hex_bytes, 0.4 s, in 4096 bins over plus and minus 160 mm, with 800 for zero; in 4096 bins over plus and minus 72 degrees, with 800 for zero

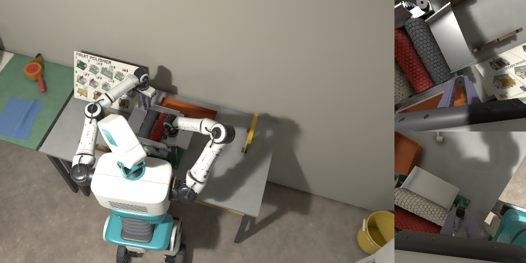R -94 1680 923, 0 100 0, 3 0 -100, 25. L -257 1680 1206, 0 100 0, -84 0 55, 25. Base. Camera 1832, 2 85 52, 100 -2 0

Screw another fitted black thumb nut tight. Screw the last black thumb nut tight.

800801800806803805AFE8008008008007FF804B00800800800
